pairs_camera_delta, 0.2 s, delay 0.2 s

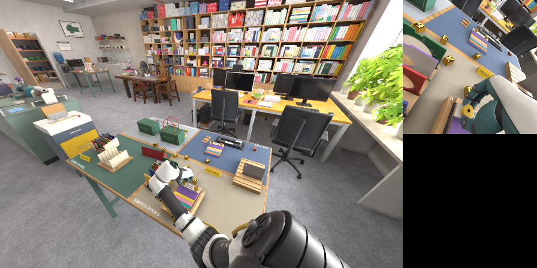R -99 271 757, -1 84 54, 57 -44 70, 16, tips 15 31 124, 24 61 125, 6 62 125, -10 42 56, -22 42 51. Base. Head -46 32. Camera 712, 0 -84 -54

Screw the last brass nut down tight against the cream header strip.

position x=+1 y=-1 z=-1 rotation rx=-0.2 ry=+15.3 rz=+9.4 grip=-15 thumb thumb_x=+1 thumb_y=+9 thumb_z=-2 index index_x=-1 index_y=-5 index_z=-2 middle middle_x=+0 middle_y=-4 middle_z=-2 ring ring_x=+0 ring_y=+0 ring_z=+0 little little_x=+1 little_y=+0 little_z=+0 | base forward=+0 left=+0 turn_left=+0.0 | head pan=+0.2 tilt=+0.0
